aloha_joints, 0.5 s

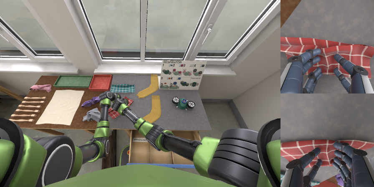R joints -48 21 65 -36 -74 -84, 493 167 780, 7 22 -97, -80 59 8, 34, tips 0 -26 145, 12 25 147, -12 25 146. L joints 5 4 88 32 -71 124, 527 209 779, -5 1 -100, 69 -72 -4, 34, tips 0 26 146, 12 -25 147, -12 -25 146. Torso joints 659. Base. Head 0 57. Camera 103 2 1651, 54 0 -84, 0 -100 0
[0.092, 0.074, 1.539, 0.553, -1.233, 2.165, 0.27, 0.000, 0.026, 0.146, 0.012, -0.025, 0.147, -0.012, -0.025, 0.146, -0.842, 0.370, 1.133, -0.629, -1.292, -1.466, 0.27, 0.000, -0.026, 0.145, 0.012, 0.025, 0.147, -0.012, 0.025, 0.146, 0.659, 0.000, 0.000, 0.000, 0.002, 0.999]

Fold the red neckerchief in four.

[0.091, 0.077, 1.525, 0.556, -1.225, 2.160, 0.27, 0.000, 0.026, 0.145, 0.012, -0.026, 0.147, -0.012, -0.025, 0.146, -0.842, 0.377, 1.108, -0.632, -1.279, -1.455, 0.28, 0.000, -0.026, 0.145, 0.012, 0.025, 0.147, -0.012, 0.025, 0.146, 0.658, 0.000, 0.000, 0.000, 0.002, 0.999]
